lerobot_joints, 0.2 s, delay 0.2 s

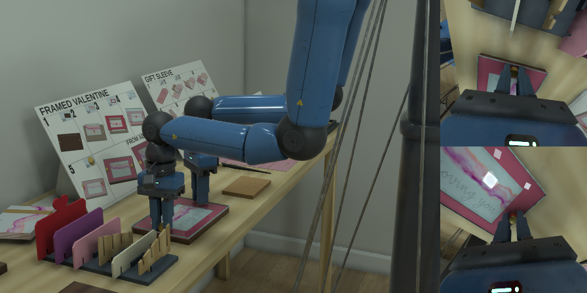R joints -32 5 87 0 -92 165, 410 -11 834, 0 0 -100, 73 -69 0, 17. L joints -7 0 93 0 -93 -85, 432 172 833, 0 0 -100, 100 -3 0, 17. Torso joints 777. Base. Camera -93 1279 1371, 32 -91 -28, -94 -33 0
{"right_j1.pos": -31.9, "right_j2.pos": 5.1, "right_j3.pos": 86.8, "right_j4.pos": 0.0, "right_j5.pos": -91.8, "right_j6.pos": 165.2, "right_grip.pos": 18, "left_j1.pos": -7.1, "left_j2.pos": -0.3, "left_j3.pos": 93.0, "left_j4.pos": -0.1, "left_j5.pos": -92.6, "left_j6.pos": -84.6, "left_grip.pos": 18, "t1.pos": 777.1, "forward.pos": 0.0, "left.pos": 0.0, "turn_left.pos": 0.0}

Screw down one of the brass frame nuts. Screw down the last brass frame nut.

{"right_j1.pos": -32.0, "right_j2.pos": 5.2, "right_j3.pos": 86.7, "right_j4.pos": 0.0, "right_j5.pos": -91.8, "right_j6.pos": 165.3, "right_grip.pos": 40, "left_j1.pos": -7.1, "left_j2.pos": -0.3, "left_j3.pos": 92.9, "left_j4.pos": -0.1, "left_j5.pos": -92.6, "left_j6.pos": -84.5, "left_grip.pos": 37, "t1.pos": 777.1, "forward.pos": -0.1, "left.pos": 0.1, "turn_left.pos": 0.0}
